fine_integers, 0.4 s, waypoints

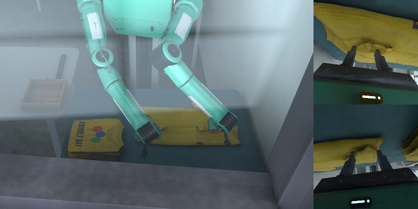R 525 119 49, -64 -11 -76, 17 -99 0, 56. L 426 434 49, -58 -9 -81, 16 -99 0, 47. Base. Camera 1554 274 1230, -72 -8 -69, -14 99 3
52545,11918,4867,28877,2473,-10622,5563,42636,43389,4914,29322,2386,-9558,4702,0,0,0

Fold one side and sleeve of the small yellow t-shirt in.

51767,11993,3130,28881,2469,-10619,5563,41991,43261,3244,29312,2384,-9562,4402,1,-6,-4
